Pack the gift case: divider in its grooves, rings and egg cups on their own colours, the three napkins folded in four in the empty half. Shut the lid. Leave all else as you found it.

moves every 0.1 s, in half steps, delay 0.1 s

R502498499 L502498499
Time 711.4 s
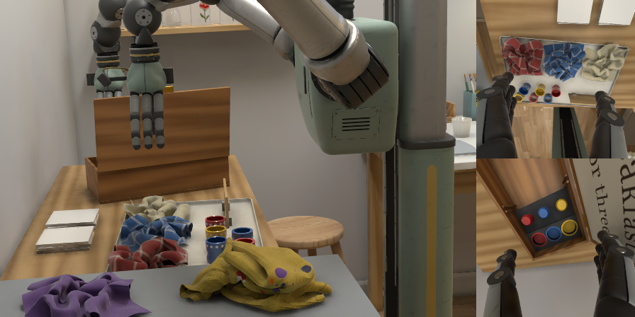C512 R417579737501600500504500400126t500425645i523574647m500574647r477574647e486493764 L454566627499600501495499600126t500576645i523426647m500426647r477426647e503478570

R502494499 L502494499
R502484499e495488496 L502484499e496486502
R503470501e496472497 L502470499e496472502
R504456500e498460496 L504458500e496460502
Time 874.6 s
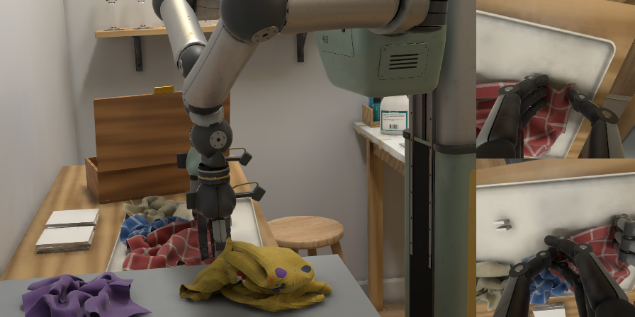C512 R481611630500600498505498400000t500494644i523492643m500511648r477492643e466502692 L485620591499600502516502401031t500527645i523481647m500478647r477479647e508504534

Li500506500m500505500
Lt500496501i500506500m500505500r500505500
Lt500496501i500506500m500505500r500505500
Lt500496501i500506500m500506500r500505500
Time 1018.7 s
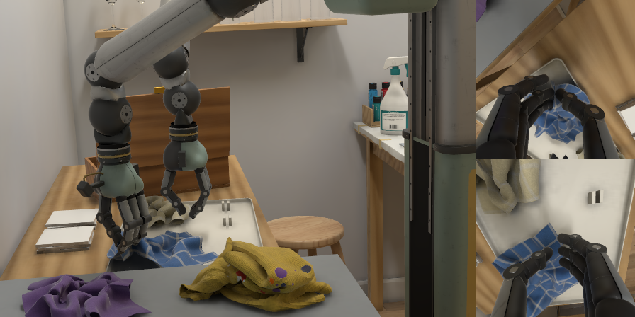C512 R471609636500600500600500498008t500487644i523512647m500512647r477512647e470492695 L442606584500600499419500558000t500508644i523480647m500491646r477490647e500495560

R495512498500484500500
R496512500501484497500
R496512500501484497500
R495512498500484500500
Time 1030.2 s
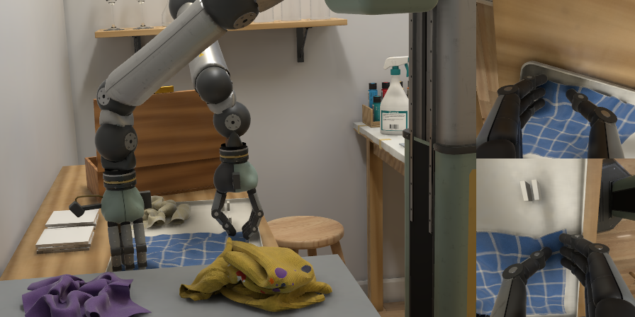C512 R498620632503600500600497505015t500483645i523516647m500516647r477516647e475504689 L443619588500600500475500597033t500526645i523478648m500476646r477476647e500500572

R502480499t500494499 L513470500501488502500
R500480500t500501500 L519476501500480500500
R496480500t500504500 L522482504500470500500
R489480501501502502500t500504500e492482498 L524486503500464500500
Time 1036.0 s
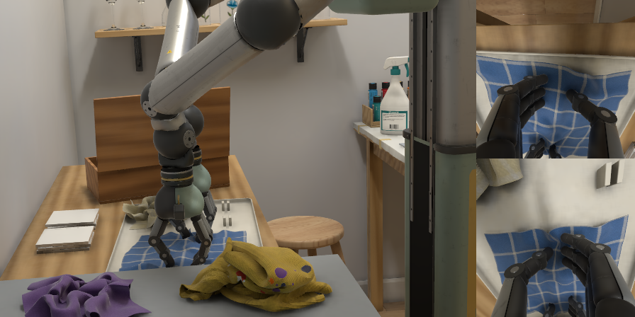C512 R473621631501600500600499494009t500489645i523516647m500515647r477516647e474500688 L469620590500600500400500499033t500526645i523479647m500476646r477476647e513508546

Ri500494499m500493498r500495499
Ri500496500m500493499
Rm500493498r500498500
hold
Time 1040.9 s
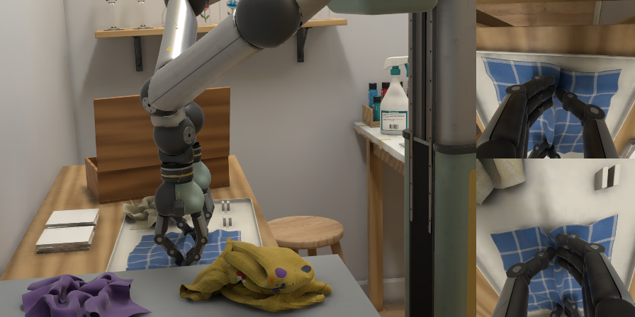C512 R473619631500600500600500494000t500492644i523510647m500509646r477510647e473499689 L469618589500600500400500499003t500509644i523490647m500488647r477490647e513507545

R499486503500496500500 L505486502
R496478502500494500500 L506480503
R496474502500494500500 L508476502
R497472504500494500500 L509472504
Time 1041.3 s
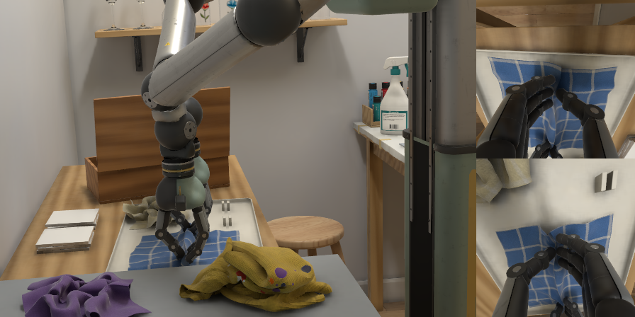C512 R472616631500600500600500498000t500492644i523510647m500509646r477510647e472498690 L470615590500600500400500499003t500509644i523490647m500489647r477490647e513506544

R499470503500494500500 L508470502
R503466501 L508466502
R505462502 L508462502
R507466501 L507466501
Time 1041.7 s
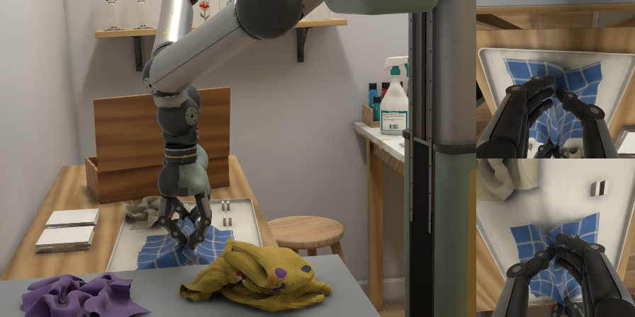C512 R472609632500600500600500501000t500492644i523510647m500509646r477510647e470493691 L471608590500600500400500499003t500509644i523490647m500489647r477490647e514503541

R508474502 L507474501
R504486503
hold
L501498502
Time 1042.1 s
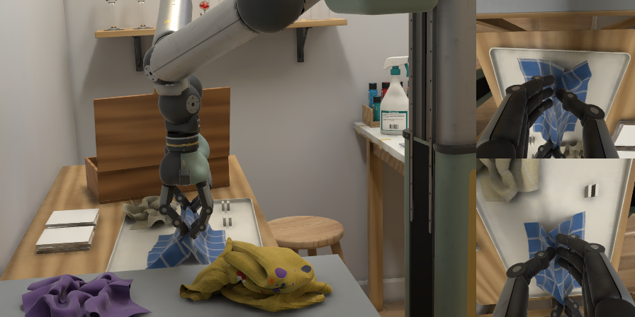C512 R472605632500600500600500501000t500492644i523510647m500509646r477510647e469490693 L472604590500600500400500499003t500509644i523490647m500489647r477490647e514501539

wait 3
R503498501
hold
R503500501
hold
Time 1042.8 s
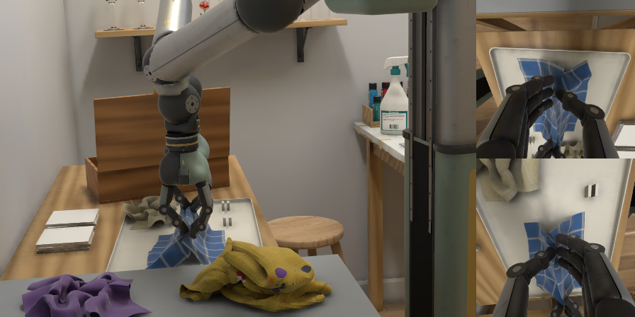C512 R472605632500600500600500501000t500492644i523510647m500508646r477510647e469490693 L472604590500600500400500499003t500509644i523490647m500489647r477490647e514501539

R503498501
hold
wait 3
R504488503 L505488502
R508476502500498500500 L508476502
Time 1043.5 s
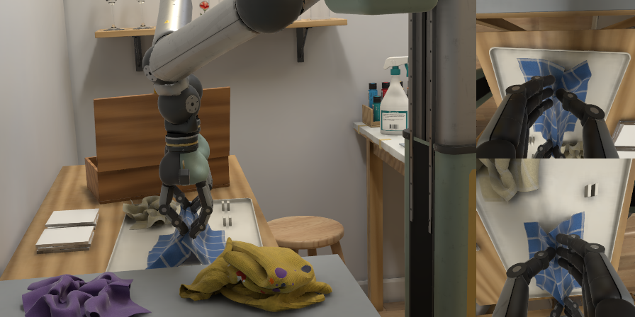C512 R473605632500600500600500501000t500492644i523510647m500508646r477510647e469491693 L472604591500600500400500499003t500509644i523490647m500489647r477490647e514501539

R514460504500496500500 L513460502498498501500
R520448507500496500500 L519448506500496500500e496470484
R523444508e491464509 L523442508500496500500e486452487
R528448505501498497500 L526446506499496498500e482444492
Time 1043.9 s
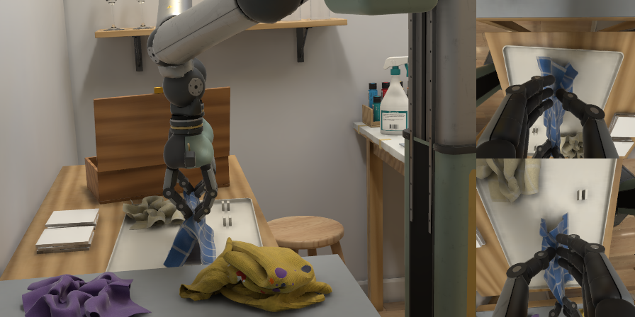C512 R476595633500600500600500503000t500491644i523510647m500508646r477510647e468486695 L475595591500600500400500497003t500509644i523490647m500489647r477490647e514497536

R541462505500496491500 L541460505500498491500e482444496
R556476504501498486500 L556474504500498484500e484452500
R569488506501500481500 L568486504500500479500e488464502
R575494505502500478500 L575494505501500477500e490474503
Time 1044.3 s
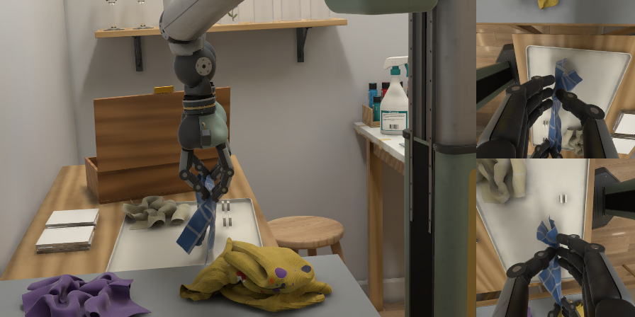C512 R485588633507600500600493505000t500491644i523510647m500508646r477510647e467482697 L485587592507600500400507495003t500509644i523490647m500489647r477490647e511485534

R577496504501500477500 L577496504501500477500e491480505
R574498503501500477500 L573496504501500477500e496492502
R568504504501500477500 L568502504501500477500e501508502
R563508503499500478500 L564506504501500477500e497504506
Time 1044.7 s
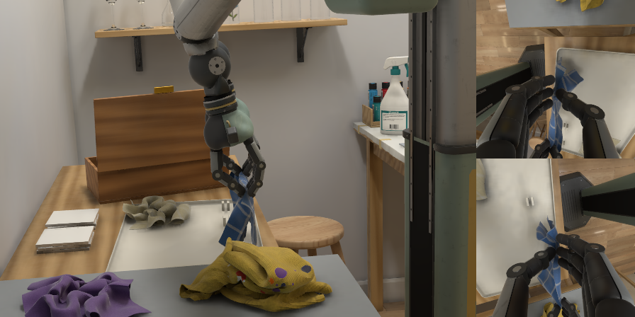C512 R502588634524597501597476504000t500491644i523510647m500508646r477510647e468485697 L501587593524597501403524495003t500509644i523490647m500489647r477490647e509481534

R559510505499500478500 L559510505501500477500e490498512
R556512504501500477500 L556512504501500477500e490502515
R555514505502500478500 L556512502499500478500e497516511
R552512504500500479500 L551510502500500479500m500506497
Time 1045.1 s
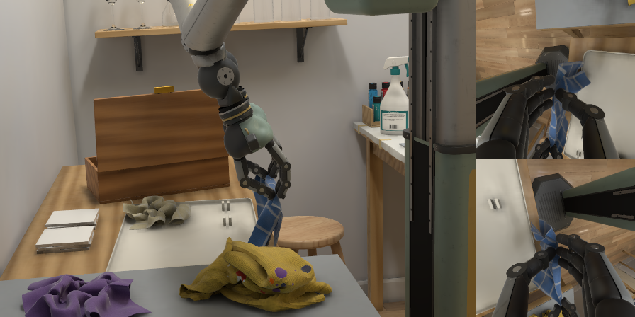C512 R514590635540592502591460504000t500491644i523510647m500508646r477510647e469491698 L514589594540592502409540496000t500509644i523490647m500491646r477490647e508482536

R545508503500500484500 L542508502502500483500m500506497
R528506501501500488500 L529504503501500488500
R513502500 L515502503
R505500502
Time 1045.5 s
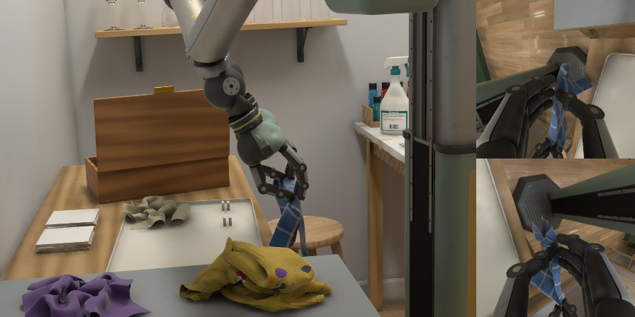C512 R522592635550587502587450504000t500491644i523510647m500508646r477510647e471496697 L522591594550587502413550496000t500509644i523490647m500491646r477490647e509486537

hold
hold
hold
hold
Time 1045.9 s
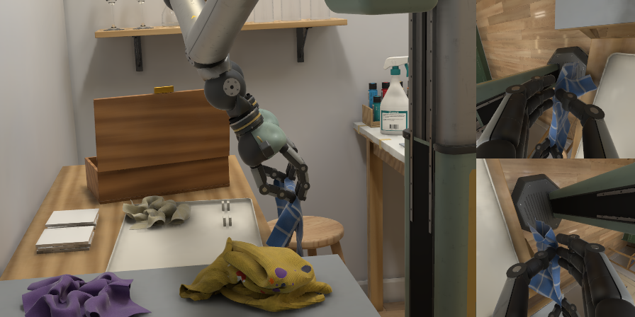C512 R523592635550587502587450504000t500491644i523510647m500508646r477510647e471496697 L522591594550587502413550496000t500509644i523490647m500491646r477490647e509487537

hold
hold
hold
hold
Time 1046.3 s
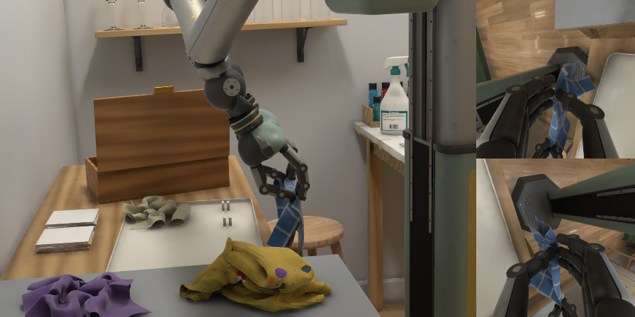C512 R523592635550587502587450504000t500491644i523510647m500508646r477510647e471496697 L522591594550587502413550496000t500509644i523490647m500491646r477490647e509487537

hold
hold
hold
hold
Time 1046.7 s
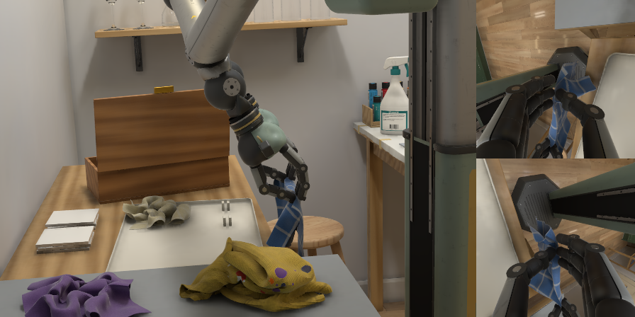C512 R523592635550587502587450504000t500491644i523510647m500508646r477510647e471496697 L522591594550587502413550496000t500509644i523490647m500491646r477490647e509487537

hold
hold
hold
hold
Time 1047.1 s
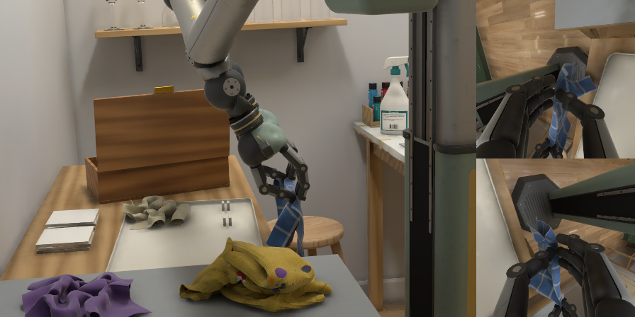C512 R523592635550587502587450504000t500491644i523510647m500508646r477510647e471496697 L522591594550587502413550496000t500509644i523490647m500491646r477490647e509487537

hold
hold
hold
hold
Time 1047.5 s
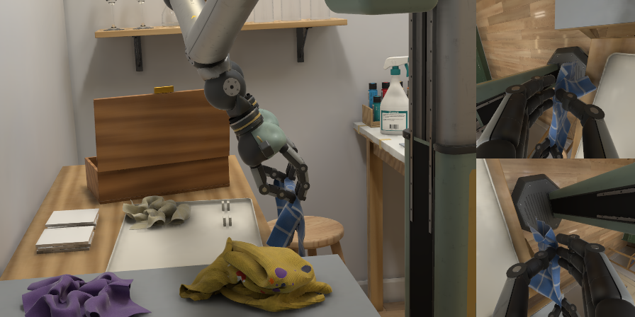C512 R523592635550587502587450504000t500491644i523510647m500508646r477510647e471496697 L522591594550587502413550496000t500509644i523490647m500491646r477490647e509487537

hold
hold
hold
hold
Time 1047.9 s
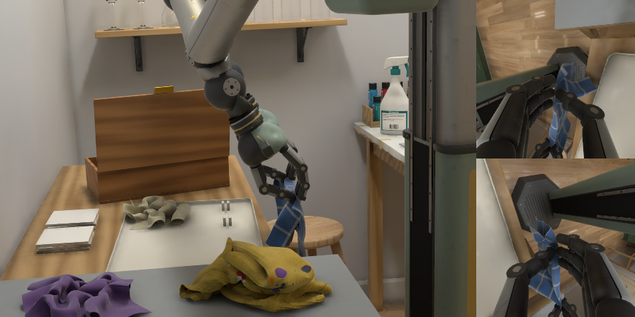C512 R523592635550587502587450504000t500491644i523510647m500508646r477510647e471496697 L522591594550587502413550496000t500509644i523490647m500491646r477490647e509487537

hold
hold
hold
hold
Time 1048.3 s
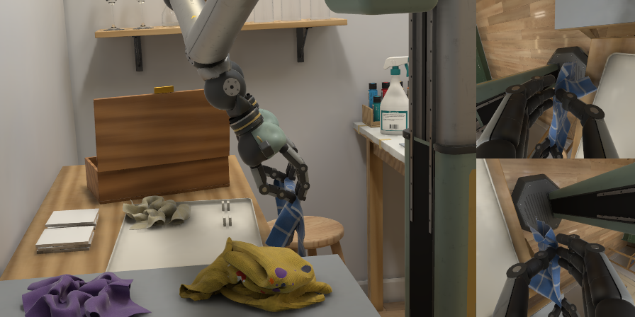C512 R523592635550587502587450504000t500491644i523510647m500508646r477510647e471496697 L522591594550587502413550496000t500509644i523490647m500491646r477490647e509487537

hold
hold
hold
hold
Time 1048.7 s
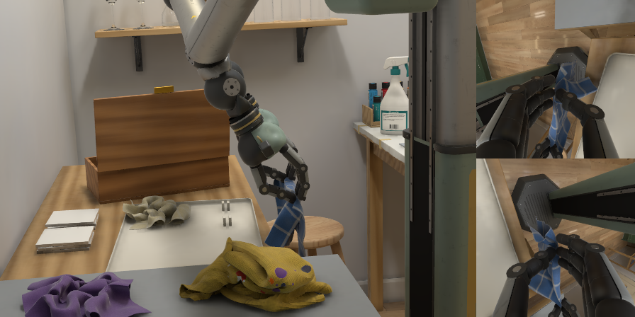C512 R523592635550587502587450504000t500491644i523510647m500508646r477510647e471496697 L522591594550587502413550496000t500509644i523490647m500491646r477490647e509487537

hold
hold
hold
hold
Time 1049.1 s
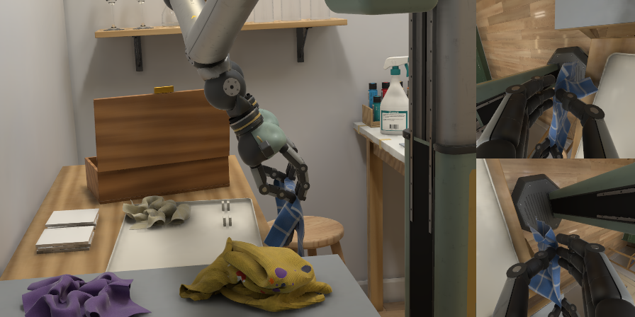C512 R523592635550587502587450504000t500491644i523510647m500508646r477510647e471496697 L522591594550587502413550496000t500509644i523490647m500491646r477490647e509487537

hold
hold
hold
hold
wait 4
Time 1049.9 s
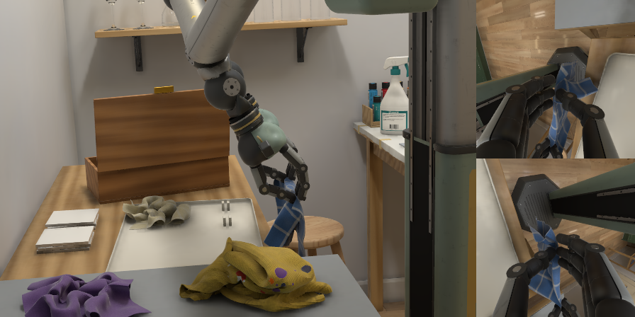C512 R523592635550587502587450504000t500491644i523510647m500508646r477510647e471496697 L522591594550587502413550496000t500509644i523490647m500492646r477490647e509487537

hold
hold
hold
hold
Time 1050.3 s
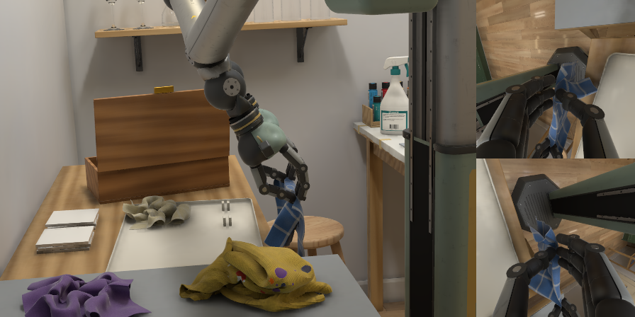C512 R523592635550587502587450504000t500491644i523510647m500508646r477510647e471496697 L522591594550587502413550496000t500509644i523490647m500492646r477490647e509487537

hold
hold
hold
hold
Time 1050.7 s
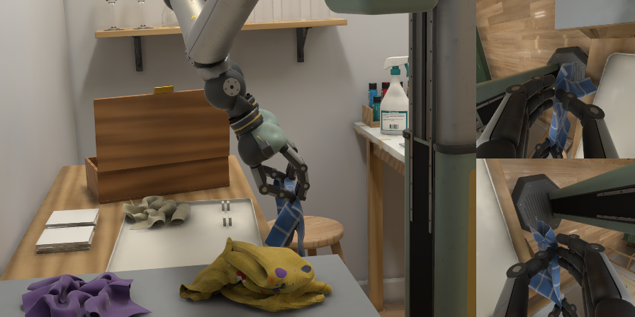C512 R523592635550587502587450504000t500491644i523510647m500508646r477510647e471496697 L522591594550587502413550496000t500509644i523490647m500492646r477490647e509487537

hold
hold
hold
hold
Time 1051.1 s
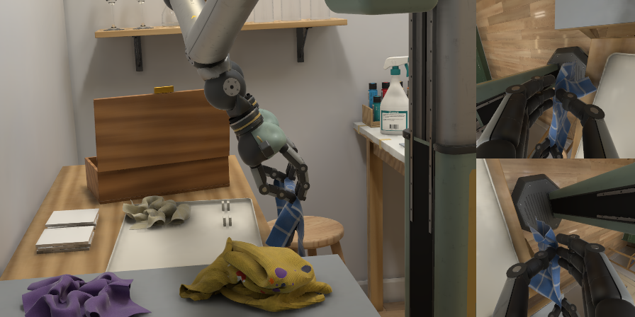C512 R523592635550587502587450504000t500491644i523510647m500508646r477510647e471496697 L522591594550587502413550496000t500509644i523490647m500492646r477490647e509487537

hold
hold
hold
hold
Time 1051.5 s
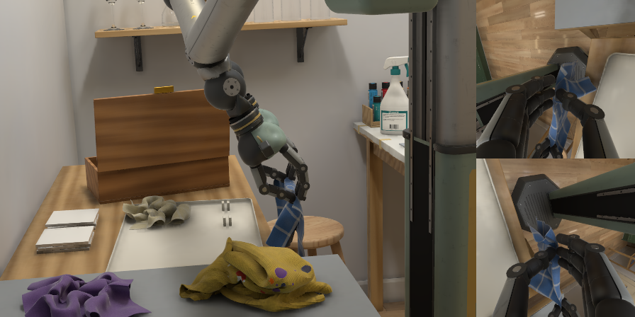C512 R523592635550587502587450504000t500491644i523510647m500508646r477510647e471496697 L522591594550587502413550496000t500509644i523490647m500492645r477490647e509487537

hold
hold
hold
hold
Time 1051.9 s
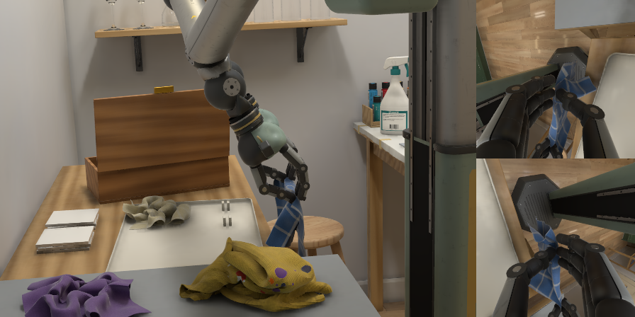C512 R523592635550587502587450504000t500491644i523510647m500508646r477510647e471496697 L522591594550587502413550496000t500509644i523490647m500492645r477490647e509487537

hold
hold
hold
hold
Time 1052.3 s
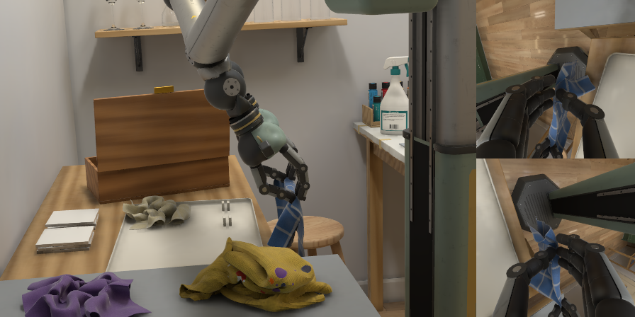C512 R523592635550587502587450504000t500491644i523510647m500508646r477510647e471496697 L522591594550587502413550496000t500509644i523490647m500492645r477490647e509487537

hold
hold
hold
hold
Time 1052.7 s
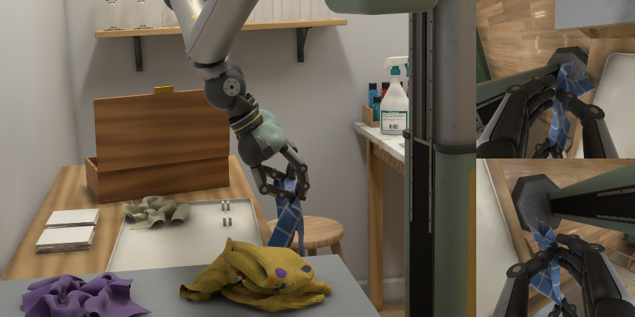C512 R523592635550587502587450504000t500491644i523510647m500508646r477510647e471496697 L522591594550587502413550496000t500509644i523490647m500492645r477490647e509487537

hold
hold
hold
hold
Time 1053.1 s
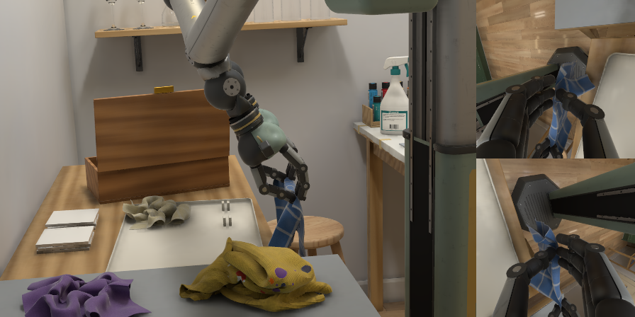C512 R523592635550587502587450504000t500491644i523510647m500508646r477510647e471496697 L522591594550587502413550496000t500509644i523490647m500492645r477490647e509487537

hold
hold
hold
hold
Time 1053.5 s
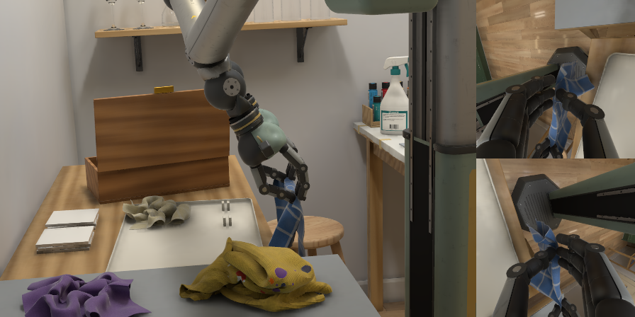C512 R523592635550587502587450504000t500491644i523510647m500508646r477510647e471496697 L522591594550587502413550496000t500509644i523490647m500492645r477490647e509487537

hold
hold
hold
hold
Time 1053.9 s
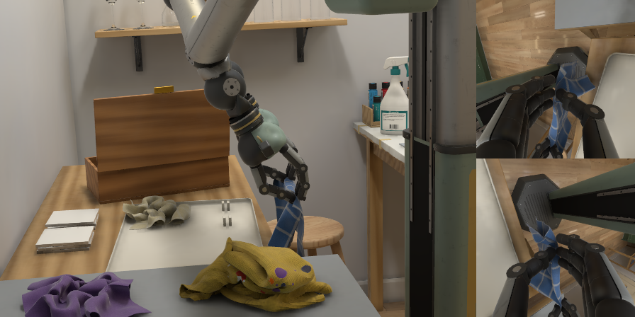C512 R523592635550587502587450504000t500491644i523510647m500508646r477510647e471496697 L522591594550587502413550496000t500509644i523490647m500492645r477490647e509487537

hold
hold
hold
hold
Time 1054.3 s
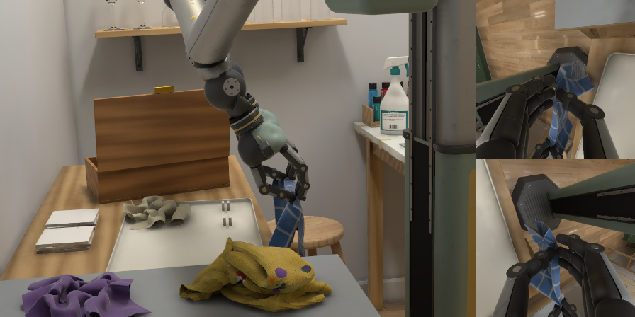C512 R523592635550587502587450504000t500491644i523510647m500508646r477510647e471496697 L522591594550587502413550496000t500509644i523490647m500492645r477490647e509487537

hold
Rm500497499
hold
hold
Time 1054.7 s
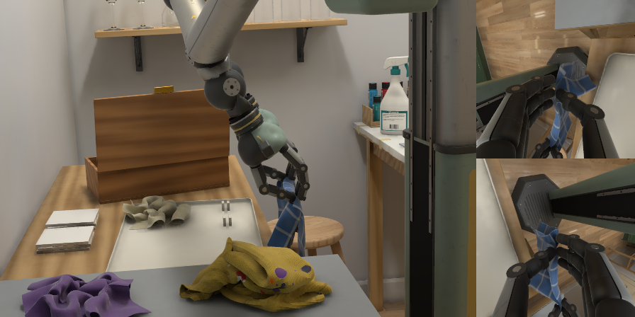C512 R523592635550587502587450504000t500491644i523510647m500507645r477510647e471496697 L522591594550587502413550496000t500509644i523490647m500492645r477490647e509487537

hold
hold
hold
hold
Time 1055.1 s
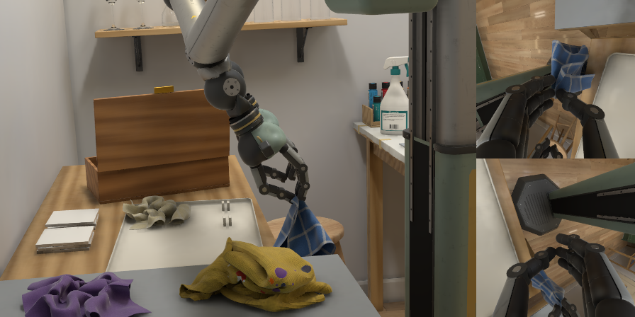C512 R523592635550587502587450504000t500492644i523510647m500507645r477510647e471496697 L522591594550587502413550496000t500509644i523490647m500492645r477490647e509487537

hold
hold
hold
hold
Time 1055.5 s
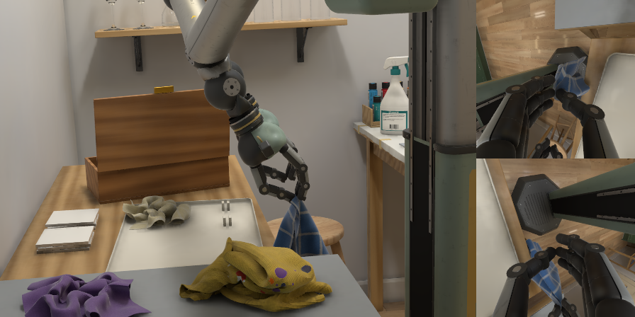C512 R523592635550587502587450504000t500492644i523510647m500507645r477510647e471496697 L522591594550587502413550496000t500509644i523490647m500492645r477490647e509487537

hold
hold
hold
hold
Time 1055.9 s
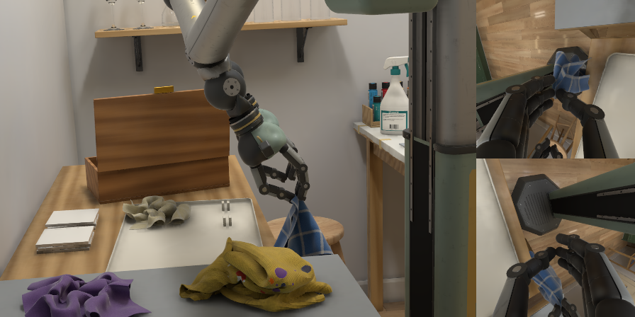C512 R523592635550587502587450504000t500492644i523510647m500507645r477510647e471496697 L522591594550587502413550496000t500509644i523490647m500492645r477490647e509487537

hold
hold
hold
hold
